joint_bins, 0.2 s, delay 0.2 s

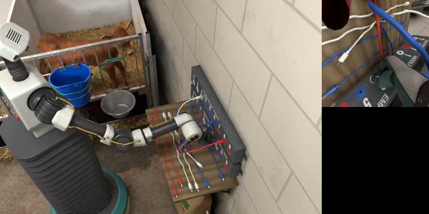R joints 40 36 53 38 -64 -111, 576 -598 83, 44 -63 -64, 37 78 -51, 0, tips 15 40 125, 17 51 126, 6 43 69, -10 40 62, -21 40 55. Torso joints 427. Base. Camera -127 -1137 1350, 40 54 -74, 76 -64 -5

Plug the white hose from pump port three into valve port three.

128 128 128 128 128 128 1 127 127 127 128 129 128 128 128 128 128 128 128 128 128 128 128 128 128 128
